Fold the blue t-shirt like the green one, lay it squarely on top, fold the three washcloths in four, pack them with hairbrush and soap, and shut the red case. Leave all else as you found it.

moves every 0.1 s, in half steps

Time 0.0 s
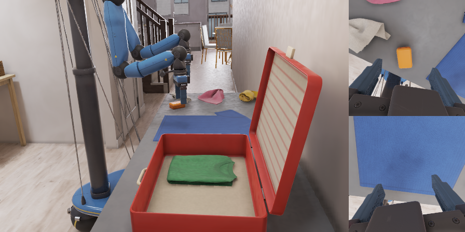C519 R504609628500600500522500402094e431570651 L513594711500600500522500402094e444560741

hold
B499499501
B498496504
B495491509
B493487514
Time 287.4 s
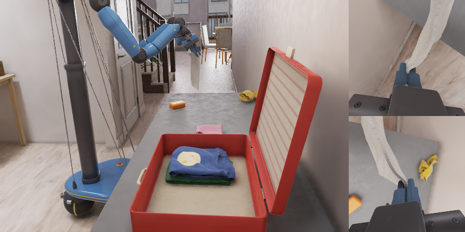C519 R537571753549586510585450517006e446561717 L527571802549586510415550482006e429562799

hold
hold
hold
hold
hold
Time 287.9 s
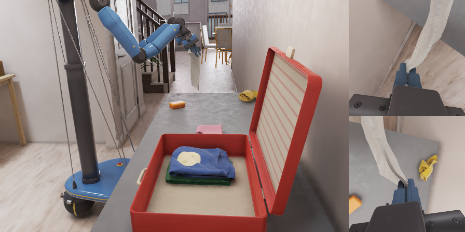C519 R537571753549586510585450517006e446561717 L527571802549586510415550482006e429562799

hold
hold
hold
hold
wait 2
B501498499
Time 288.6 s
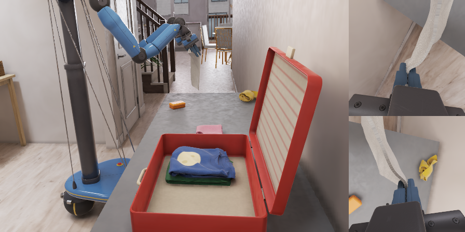C519 R537571753549586510585450517006e446561717 L527571802549586510415550482006e429562799

B503492496
B506483490
L504500495 B509472484
L504500489501500502500 B512462479
R505502486501498502500 B514454475
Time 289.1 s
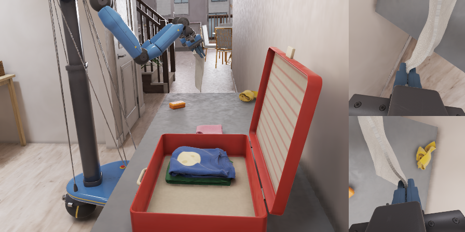C519 R544571731550586507585450512006e451561703 L537571781549587507414550486006e438562786

L504500489 B516447471
B517443468
B518440466
B519439465
B519439466
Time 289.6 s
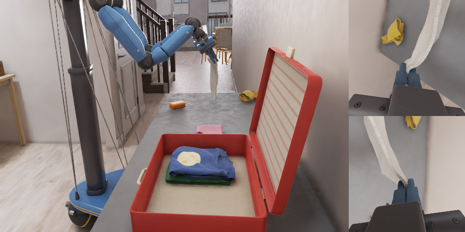C519 R557571677550587501587450502006e461561663 L556571727550587501413550498006e458562747

B518441467
B516445469
B515450472
B513458476
B511466480
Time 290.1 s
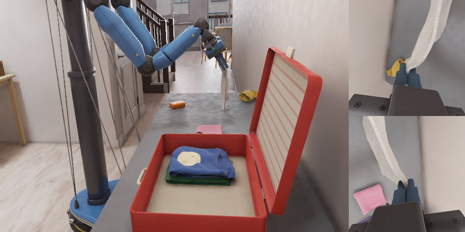C519 R562571631550587496586450492006e465561626 L566571680550587496414550507006e471562709

B508475485
B505485491
hold
hold
hold
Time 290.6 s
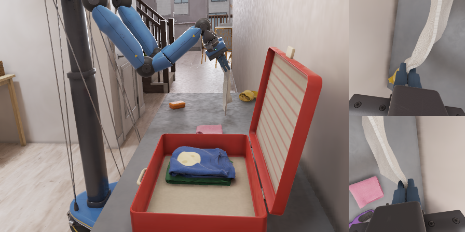C519 R562571622550587495586450490006e465561617 L567571672549587494414550509006e474562700

hold
R500500497
hold
hold
hold
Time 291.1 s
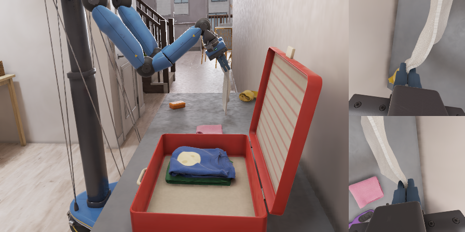C519 R562571622550587495586450490006e465561617 L567571672549587495414550509006e474562700

hold
hold
hold
hold
hold
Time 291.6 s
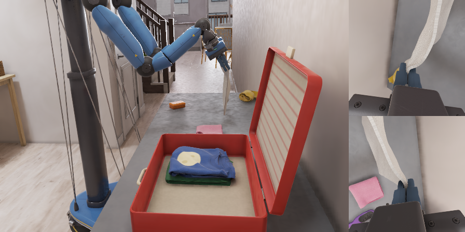C519 R562571623550587495586450490006e465561617 L567571672550587494414550509006e474562700

hold
hold
hold
hold
hold
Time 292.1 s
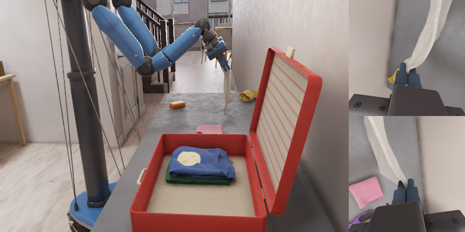C519 R562571623550587495586450490006e465561617 L567571672550587494414550509006e474562700

hold
hold
hold
hold
hold
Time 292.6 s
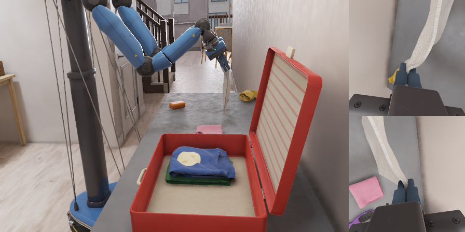C519 R562571622550587495586450490006e465561617 L567571672550587494414550509006e474562700

hold
hold
hold
hold
hold
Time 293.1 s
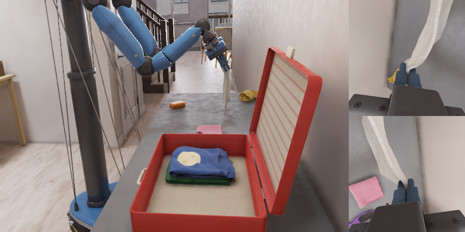C519 R562571622550587495586450490006e465561617 L567571672550587494414550509006e474562700

hold
hold
R500512497 L503510500501500502500
R504526495500500503500 L504524502
R504540495501502504500 L505540504501502504500
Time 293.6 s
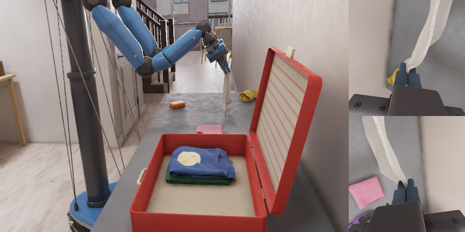C519 R562575622548587494587451490006e464562616 L568575672548587495413549510006e474562700

R501550494501502504500 L504550505
R494556495 L496554505500500503500
R488554497 L489554506
R483552500500500500500 L484552505
R480548503 L478550504
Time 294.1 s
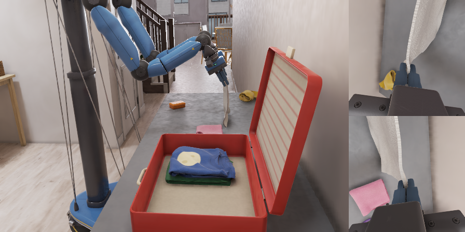C519 R560590621547588494588453490006e459565615 L566590674547588495412547510006e469565702

R477548502499500498500 L475548503500502497500
R472548503499500496500 L474548505499502496500
R468544504 L470546503499500496500
R465542503499500496500 L465544503
R464542504499500496500 L461542504500500497500
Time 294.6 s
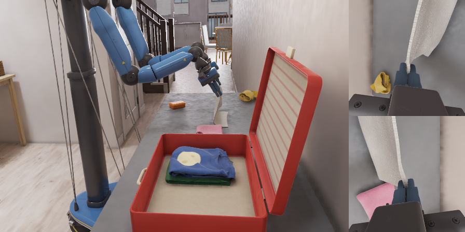C519 R551603622550587494586450490006e447570614 L558603675549587494414550510006e457570706

R461542504500500497500 L461540504499500496500
R461540504500500497500 L459540505499500496500
R459538505499500496500 L459538505499500496500
R456536505499500496500 L459536505499500496500
R458534504499500496500 L458534504
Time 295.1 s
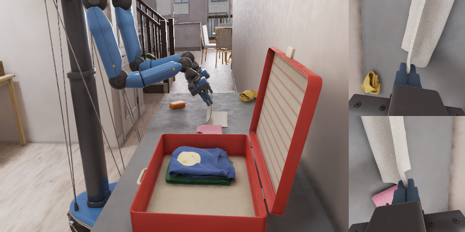C519 R540614623553585494584447491006e432574613 L546614676553585494416553510006e444574711

R458534504 L456534505500500497500
R456532505500500497500 L455532506500500497500
R453530507500500497500 L454530504499500496500
R452530506499500496500 L452530506
R452528506 L450528507500500497500
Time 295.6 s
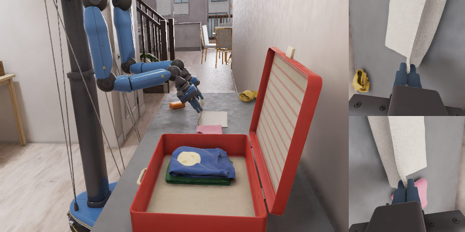C519 R527623625555583493582444491006e418576611 L533623678555583494417556509006e430576716

R450526507500500497500 L452526506499500496500
R449524505500500497500 L452524506
R449524505 L450524507
R450522507 L449522505
R449520505 L449520505
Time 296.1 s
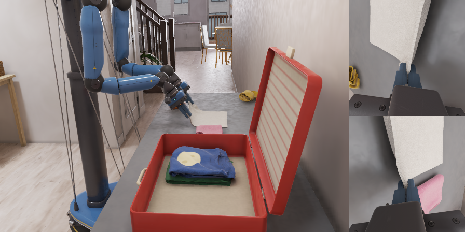C519 R513629627557582493582443491006e405575607 L519630679557582493418557509006e418575723

R448518506 L448518506
R448518506 L448518506
R458514504 L456514505
R471508504 L470508503
R487504502 L487504502
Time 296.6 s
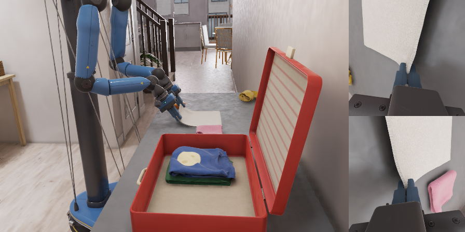C519 R502633628557582493582443491006e396573602 L508633680557582493418557509006e410573730

R497502500
L500500500
hold
hold
hold
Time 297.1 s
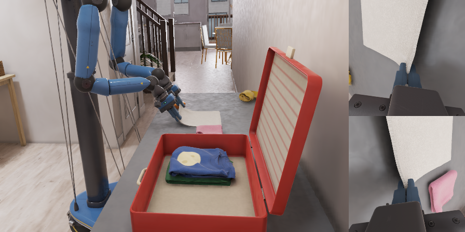C519 R502633628557582493582443491006e396573602 L508633680557582493418557509006e410573730

hold
R499498498
hold
hold
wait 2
R504488499501500504500 L504488499501502504500
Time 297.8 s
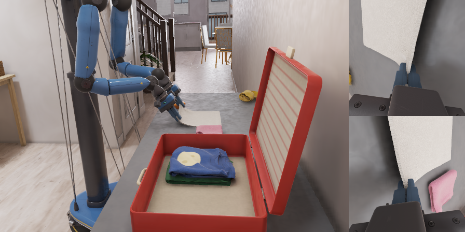C519 R502633628556583493582444491006e395573602 L508633681556583493418557509006e410573730

R510474500502502509500 L510474500502502509500
R517464500503502515500 L516464501503500515500
R525458497503500520500 L522458499504500519500
R531462495503500520500 L529462496503500520500
R536468496503500520500 L535468497503500520500
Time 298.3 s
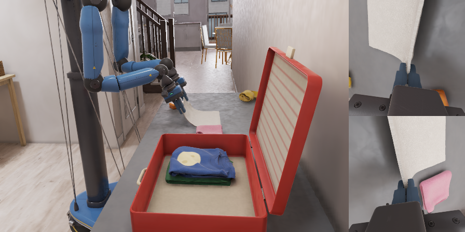C519 R508623627542590495590457489006e405575607 L514623680543590495410543511006e418575723

R541474495503500520500 L542472496503500520500
R546476496501500519500 L545476494503500520500
R551480495501500519500 L548480494503500520500
R551486492501502519500 L551486495503500518500
R551496495502502516500 L551496495502500516500
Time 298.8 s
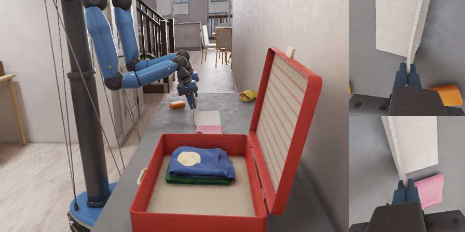C519 R522618625525597497596475488006e427575612 L527618679525597497404525512006e438575713

R551504495502500516500 L550504493502500516500
R550512493502500516500 L548512494502498516500
R550518493501500514500 L548518494503500515500
R548524494501500514500 L548524494502500513500
R545526494502500513500 L544526495501500514500
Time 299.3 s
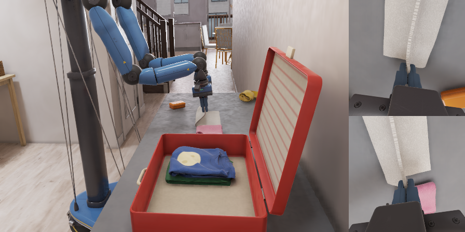C519 R535623624510599499599490488005e448570614 L541623677510599499401510512006e458570706

R541530495502500513500 L538530494501500514500
R536532496502500513500 L534534495502500513500
R532538496501500512500 L530538497501500512500
R528542497501500512500 L528542497501500512500
R519538499502500509500 L520538497502500509500
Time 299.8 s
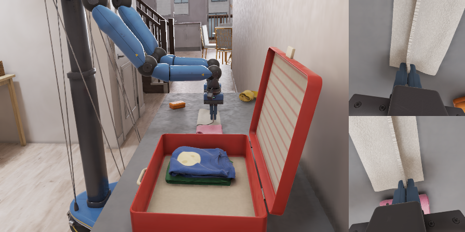C519 R545633622498600500599502488005e467560615 L550634676498600501401498512006e475561701

R512528499502500506500 L512528499500500507500
R504514499501500504500 L504514499
hold
hold
hold
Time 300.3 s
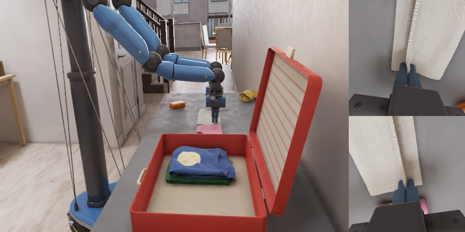C519 R546636622495600501599505488005e472556615 L551636676495600501401495512006e480558700

hold
R503504500500500500530 L501504502501500502530
R507508500500498500500 L503508500501498502500
R513504498499498498500 L512502499500498500500
R520496497 L522496499500500497500
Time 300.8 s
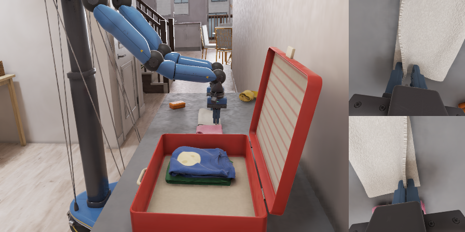C519 R548637622496600500599504489011e474555615 L553637676495600501401495511028e482556699

R519490499499500496500 L520490497499500496500
R514484499 L513486498499500496500
R507480500499500496500 L507478500499500496500
R506474498500500493500 L504474499499500496500
R502474499 L503474500499500496500
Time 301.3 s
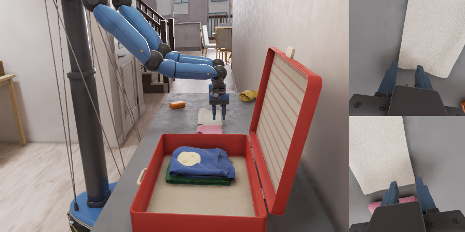C519 R551632622500600500599500489035e474555615 L556632675500600500401500511036e482556699

R500476500499500496500 L498476501499500496500
R498476501499500496500 L497478500499500496500
R496478501499500496500 L497478500499500496500
R496478501 L496478501499500496500
R493478500500500497500 L493476500499500496500
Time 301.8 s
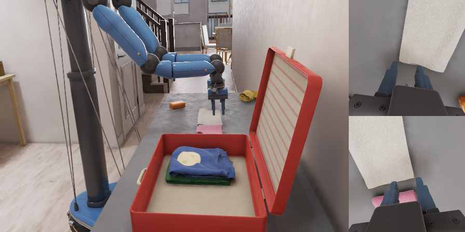C519 R551626622504600499599496489035e469558615 L555626675504600499401504511036e478559701

R488476501499500496500 L490478500500500497500
R488478501499500496500 L488478501500500497500
R491482502 L491482502500500497500
R493488500499500498500 L491488502500500497500
R494494502
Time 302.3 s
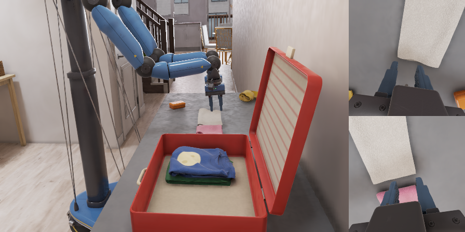C519 R548621622507600499599493489035e465562615 L553621676507600500401507511036e473562702

R498498501
L500500500
hold
hold
hold
R498498507500508500512 L497492510499500498500
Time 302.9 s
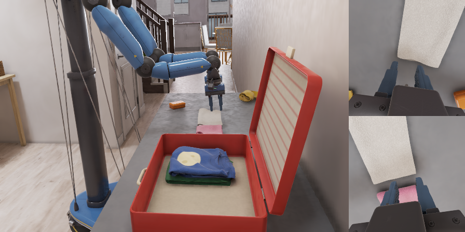C519 R548621622507600499599493489035e464562615 L553621676507600500401507511036e473563702

R496496515500516500500 L496482518
R495492524500522500500 L494474529499500496500
R497490530501528502500 L494468539500500493500
R497490532503530500500 L494466542498500494500
R495490534502530499500 L494464539499500496500
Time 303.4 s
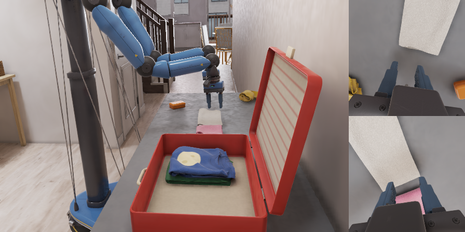C519 R547619629506600498594493467047e465561618 L551614684511599498401511511036e468566706

R495492534500530500500 L494466539501500494500
R496492535501532502500 L494466539501500494500
R498492534501532502500 L492468540499500496500
R498492534501530502500 L492468540498500494500
R497492537501530502500 L494470542498500494500
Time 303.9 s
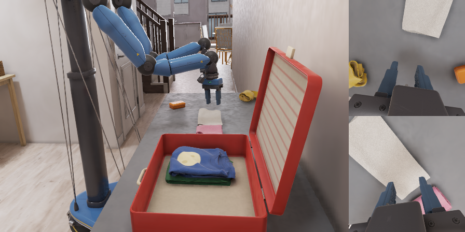C519 R546617638505600497580494440047e466560622 L550604695517599498402517511036e464568710

R497494537500530500500 L495468541501500494500
R497494537500530500500 L494468539501500494500
R497494537500532500500 L492470540498500494500
R499496536500532500500 L492472540498500494500
R497496537500530500500 L495472541501500494500
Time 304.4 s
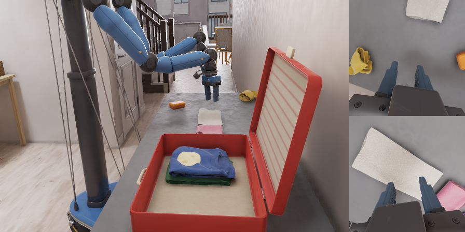C519 R546616649503600495558494419047e468558627 L548596707523597496403523511036e461570715

R498496538497530500500 L495470541501500494500
R500496540497530500500 L495470541500500493500
R500496540499530498500 L495472541500500493500
R498496538499532498500 L495472541501500494500
R500496540500532500500 L495472541499500496500
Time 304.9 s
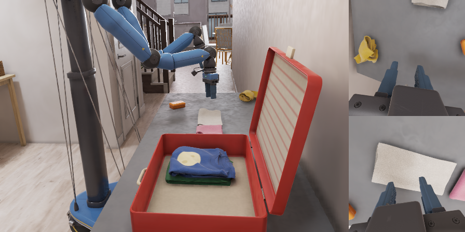C519 R545615660502600492531492405047e471554633 L547588718529596497405529511036e460570718

R500496540500530500500 L495474541498500494500
R501496542497530500500 L495474541500500493500
R501498542497530500500 L495474541500500493500
R499498543499530498500 L495474541500500493500
R499498543500530500500 L495474541499500496500
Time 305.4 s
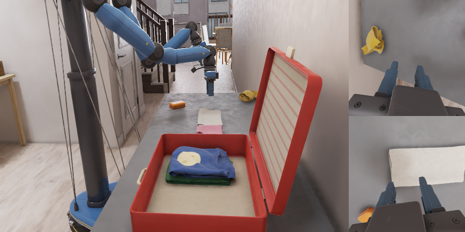C519 R546614671500600490502490400047e475547641 L545581730535594495407535511036e459570722

R501498534500524500500 L497480532499500496500
R502498523500518500500 L497486522
R498498511 L498492511
R500498503500502500500
hold
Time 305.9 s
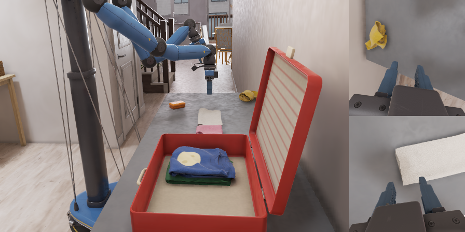C519 R546614677498599490488490401047e478542645 L545577735537593495408537511036e460570724

hold
hold
hold
R498504501 L500504500
R500516500e497518500 L500516500e497516500
R500530500e497536500 L499532498e499534498
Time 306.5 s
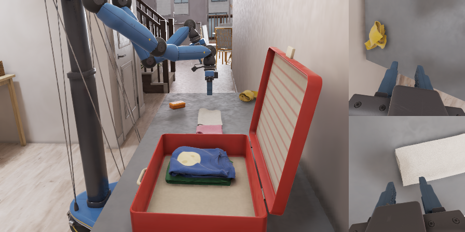C519 R546616677499599490488490401047e478543645 L545579735537593495408537511036e460571724

R500544500e500544500 L499544498e497544500
R500550500e501540502 L500550500e494544499
R500548500e501538502 L501548502e494542499
R500540500e500540500 L498540501e497540500
R500538500e500540500 L497538500e497540500
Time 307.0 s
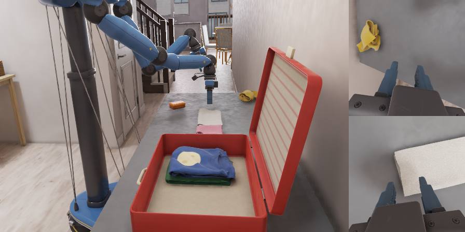C519 R546629677498599490488490401047e478554645 L545592735537593495408537511036e459583724

R500538500e500542500 L499538498e500540500
R500530500e497546500 L500530500e506540501
R500516500e496534498 L500516500e506528501
hold
R500498500 L500498500
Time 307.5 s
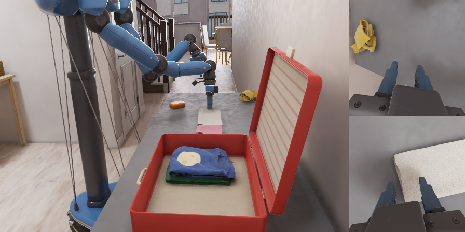C519 R546635677499599490488490401047e478564644 L545599735537593495408537511036e460591724

hold
hold
R500502500
R500508500
R500514500
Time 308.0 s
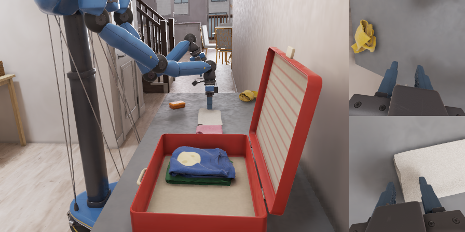C519 R546636677498599490488490401047e478563645 L545598735537593495408537511036e460591724

R500516500
R498516501499500498500
R498518501
R500516500
R500508500
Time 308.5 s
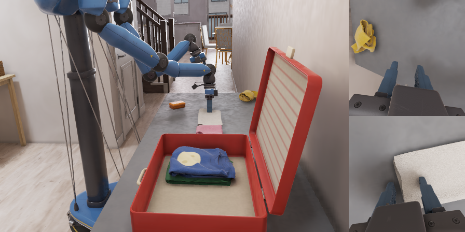C519 R546641677499599489488489401047e479561646 L545598735537593495408537511036e460591724

R499504498
hold
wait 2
R500500500
R500502500
R500504500
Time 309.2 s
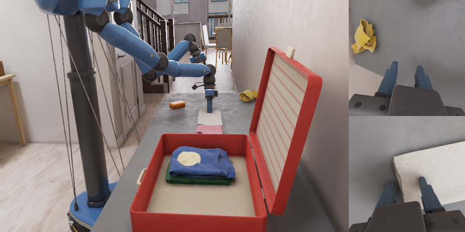C519 R546641677499599489488489401047e479561646 L545598735537593495408537511036e460591724

hold
R499504498
hold
R499506498
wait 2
R499506498500500500492
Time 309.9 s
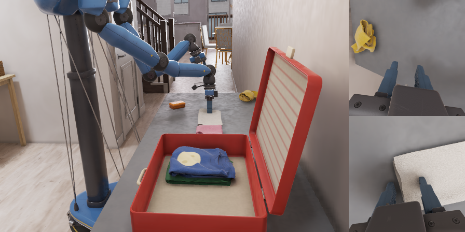C519 R546641677499599489488489401047e479561646 L545598735537593495408537511036e460591724

R499506496
R500506493
R499506488
R498506487
R496504488500500500492
